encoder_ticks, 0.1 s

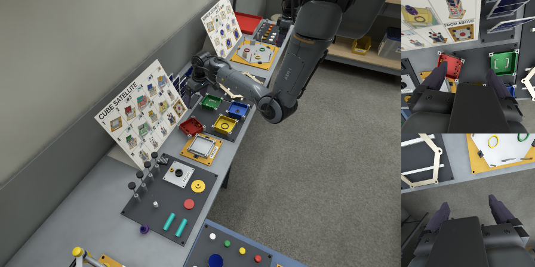R joints -17 102 -45 129 -30 -22 112, 170 -440 216, 0 0 -100, 0 -100 0, 94. L joints -1 4 -26 95 11 -84 -4, 428 113 134, 17 0 -99, -32 -95 -5, 94. Torso joints 706. Base. Camera 47 858 862, 28 -59 -76, -90 -43 0
1858,3211,1538,3514,1705,1792,3325,94,2034,2091,1758,3133,2177,1095,2000,94,706,0,0,2048

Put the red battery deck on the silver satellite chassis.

1858,3211,1537,3513,1709,1792,3323,94,2017,2066,1855,3080,2115,1115,1928,94,707,0,0,2048
